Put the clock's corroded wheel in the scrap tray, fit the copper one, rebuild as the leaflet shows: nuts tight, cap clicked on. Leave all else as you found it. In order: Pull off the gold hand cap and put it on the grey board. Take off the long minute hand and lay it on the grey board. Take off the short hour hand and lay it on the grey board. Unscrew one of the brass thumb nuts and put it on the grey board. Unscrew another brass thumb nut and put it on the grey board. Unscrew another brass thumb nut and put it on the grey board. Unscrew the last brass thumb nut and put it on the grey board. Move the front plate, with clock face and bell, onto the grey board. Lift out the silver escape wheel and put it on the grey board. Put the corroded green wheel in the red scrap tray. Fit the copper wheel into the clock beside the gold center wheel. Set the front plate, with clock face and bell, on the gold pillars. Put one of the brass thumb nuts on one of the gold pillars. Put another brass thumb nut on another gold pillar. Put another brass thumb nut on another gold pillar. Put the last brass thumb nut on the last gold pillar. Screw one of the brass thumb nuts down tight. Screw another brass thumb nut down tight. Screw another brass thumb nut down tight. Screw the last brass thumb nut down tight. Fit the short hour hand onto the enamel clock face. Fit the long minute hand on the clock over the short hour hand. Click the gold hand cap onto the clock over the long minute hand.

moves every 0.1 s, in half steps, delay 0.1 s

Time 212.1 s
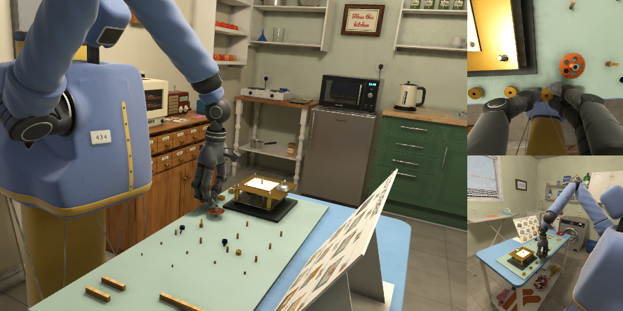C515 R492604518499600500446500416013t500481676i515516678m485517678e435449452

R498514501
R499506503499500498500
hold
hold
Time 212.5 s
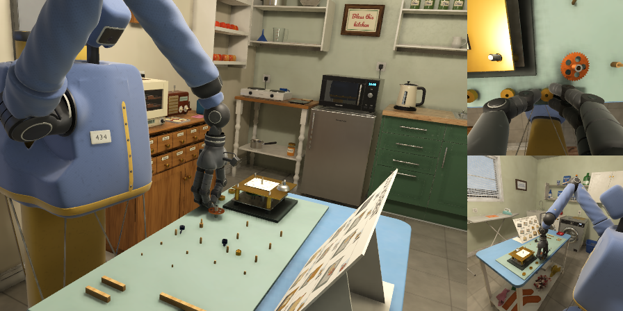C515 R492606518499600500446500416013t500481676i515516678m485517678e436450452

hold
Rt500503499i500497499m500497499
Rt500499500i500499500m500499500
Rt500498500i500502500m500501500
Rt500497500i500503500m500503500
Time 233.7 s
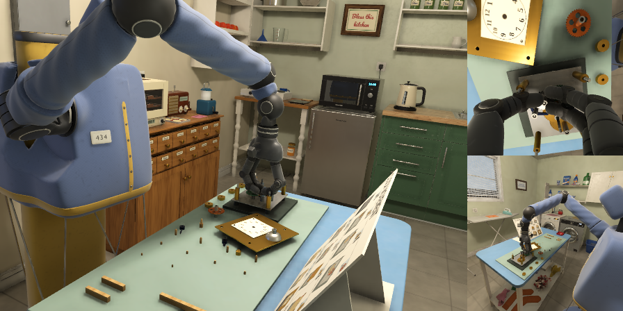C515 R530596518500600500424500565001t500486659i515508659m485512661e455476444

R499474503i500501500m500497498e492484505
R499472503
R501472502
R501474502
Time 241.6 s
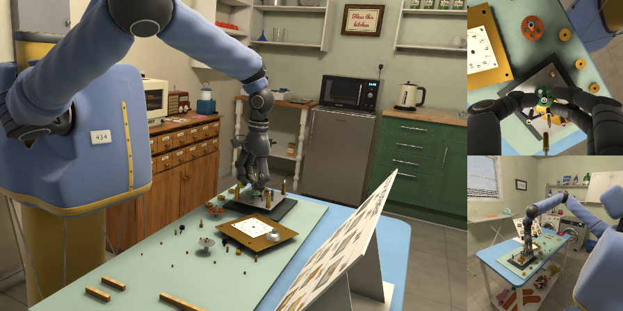C515 R523595522499600500457499591018t500479658i515519660m485520660e455477442

R499510503e504510495
Re501506494
hold
Rt500504500i500496500m500496500
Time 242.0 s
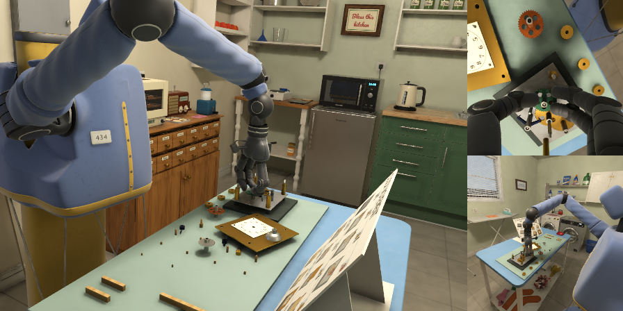C515 R523597522499600500458499591018t500479658i515519660m485520660e455478442

Rt500505500i500495500m500495500
Rt500505500i500495500m500495500
Rt500504500i500495500m500495500
Rt500503500i500495500m500495500
Rt500503500i500495500m500495500
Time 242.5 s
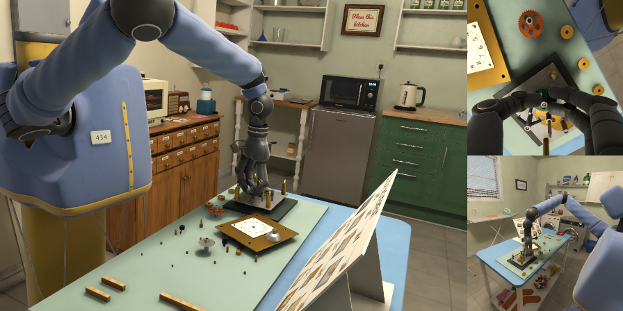C515 R523597522499600500458499591007t500485658i515513660m485514660e455478442

Rt500501500i500495500m500495500
Rt500500499i500499499m500499499
Rt500502498i500499498m500498498
hold
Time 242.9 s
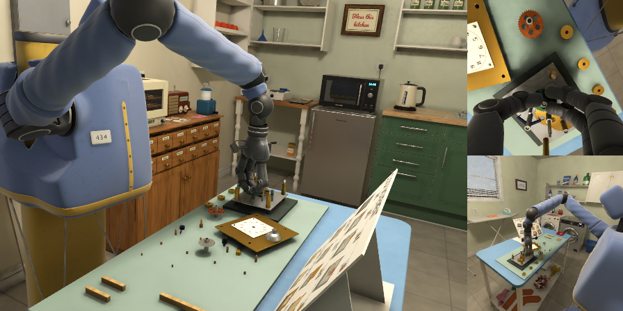C515 R523597522500600500458499591003t500485659i515509660m485511661e455478442

Rt500503499i500499500m500497499
Ri500499500
hold
Rt500503499m500496498
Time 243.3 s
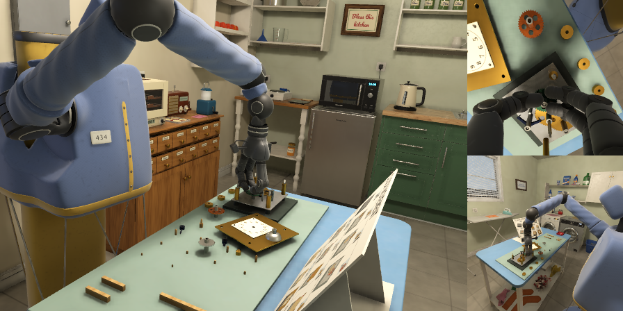C515 R523597522499600500458499591002t500486658i515508659m485512660e455478442

R499498503i500499500
hold
Rt500502499i500500501m500497498
hold
Ri500501500
R500498504
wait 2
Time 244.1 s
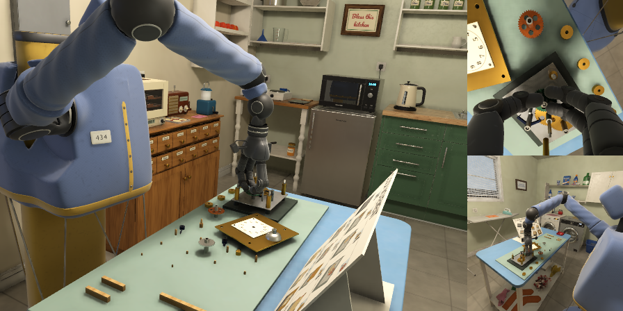C515 R523597522499600500458500591002t500486659i515508659m485512660e456478442

R499490503
R499482503
R499476503
R499474503
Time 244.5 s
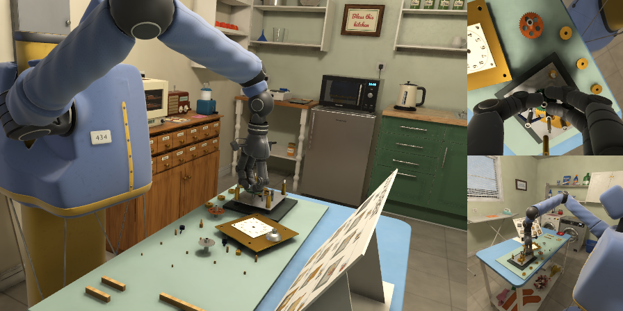C515 R523595522499600500458500591002t500486659i515508659m485512660e455477442

R499472503
R499472503
R501474502
R500474500
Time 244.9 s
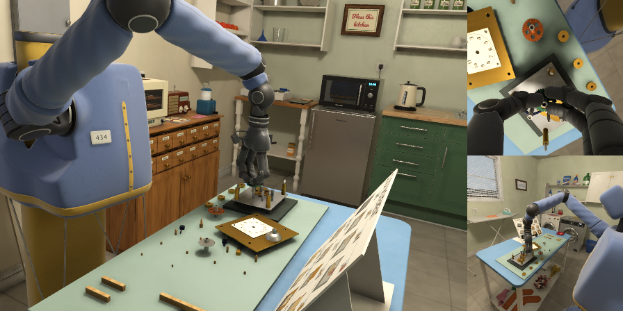C515 R523589522500600500458500591002t500486659i515508659m485512660e453474443

R493480488
R484486470e472490475
R470492445e457494454
R462494425e443498436
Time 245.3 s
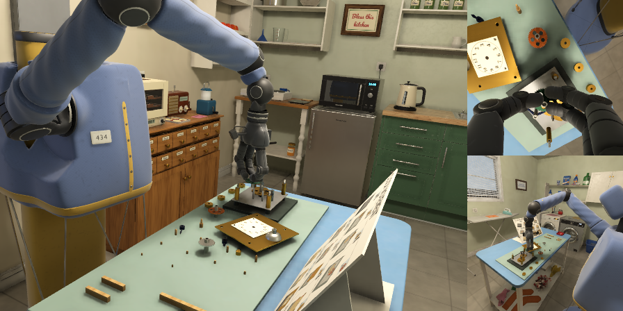C515 R521586517500600500458500591002t500486659i515508659m485512660e449472440

R452500405500500500500e433504424
R447502397e424506420
R445502393e418510422
R446500392e415510428
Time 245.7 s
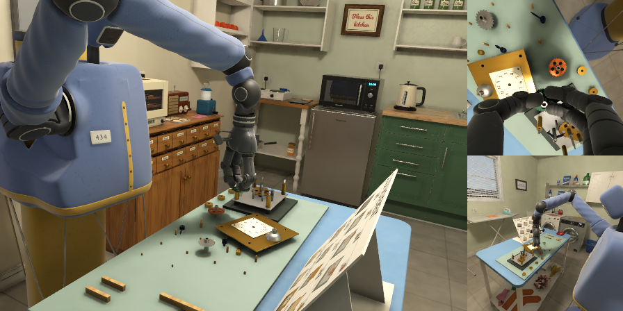C515 R509587493500600501457499591002t500486659i515508659m485512660e430473421

R447502394i500499500e415512433
R447502394t500503499m500496499e413512437
R446504392e412516439
R445504393t500503498m500496498e410518443
